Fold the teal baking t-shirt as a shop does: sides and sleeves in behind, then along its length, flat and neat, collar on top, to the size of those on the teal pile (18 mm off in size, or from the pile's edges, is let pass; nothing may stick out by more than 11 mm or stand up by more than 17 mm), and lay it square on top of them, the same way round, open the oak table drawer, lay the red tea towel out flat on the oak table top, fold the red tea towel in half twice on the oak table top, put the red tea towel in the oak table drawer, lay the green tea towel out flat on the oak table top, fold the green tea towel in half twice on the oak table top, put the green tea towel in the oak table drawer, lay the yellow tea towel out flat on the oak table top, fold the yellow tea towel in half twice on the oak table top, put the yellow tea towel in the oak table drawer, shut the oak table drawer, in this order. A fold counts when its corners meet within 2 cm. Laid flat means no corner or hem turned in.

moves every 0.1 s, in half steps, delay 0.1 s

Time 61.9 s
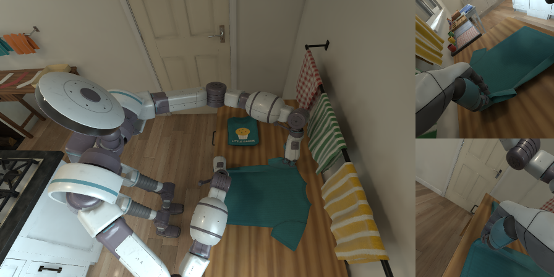C554 R486761382502597524509476597000t519553651i526568654m505567653e443721240 L574747383501598518508482598000t521447651i532432654m506435652e487690460

R496500483513500499500i503478490 L496488447510500499500
R498500484513500499500 L495492449510500499500
R501500484512500500500 L494496451510500499500
R499504483512500500500e474500478 L497500453510500499500
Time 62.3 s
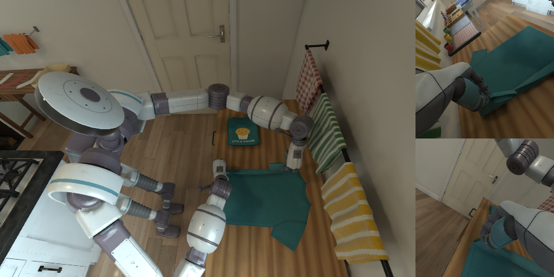C554 R485761378502594533508467594000t520555651i531566653m505568653e436723234 L573744371502597526508474596000t521447651i532432654m506435652e491686450

R498504484513502499500i498480491e475500479 L497506453510500499500
R499504483510502499500e474504481 L495512452511500498500
R498506484510500499500 L495516452511500498500
R500506486510500499500 L497516453510500499500
